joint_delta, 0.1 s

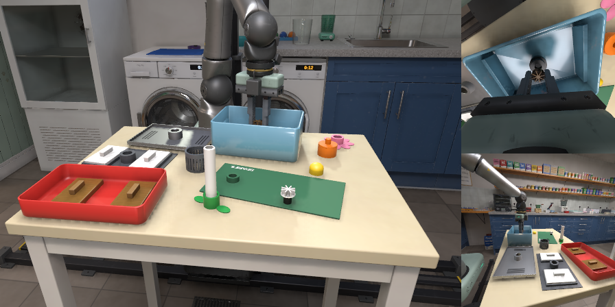R joints -40 5 -15 115 2 61 -136, 400 176 77, 0 0 -100, 34 94 0, 26. Torso joints 320. Camera 1230 224 360, -90 -13 -41, -14 99 -1

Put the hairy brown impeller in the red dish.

R513482494439494578523474
